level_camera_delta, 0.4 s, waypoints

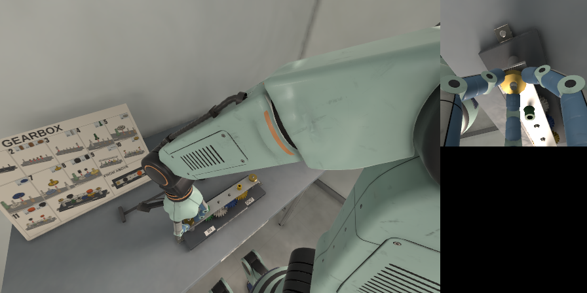R -89 487 203, 1 100 -1, 27 0 96, 23, tips 0 -20 146, 18 9 146, -17 9 146. Base. Camera 569, 0 69 72, 100 0 0

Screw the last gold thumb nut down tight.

R499499500501604499484t500513494i483495492m514490493
